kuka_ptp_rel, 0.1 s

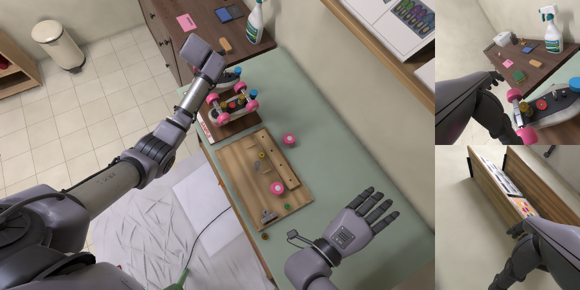R joints -26 0 136 123 21 -151, 444 -255 299, 75 -49 -44, 58 16 80, 96, tips 15 -12 123, 26 105 124, 5 106 125, -16 106 122, -40 102 103. L joints 35 7 67 -20 -75 50, 649 398 209, 4 -4 -100, -64 -77 1, 96, tips 15 33 110, 28 -127 110, 5 -127 111, -18 -128 107, -44 -121 87. Torso joints 602. Base. Head 33 69. Camera 207 30 869, 30 20 -93, 54 -84 0

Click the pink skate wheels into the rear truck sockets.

R: PTP_REL {A1 -0.02, A2 0.09, A3 0.03, A4 0.00, A5 0.06, A6 0.06}
L: PTP_REL {A1 0.27, A2 0.19, A3 -0.30, A4 0.76, A5 0.38, A6 -2.70}
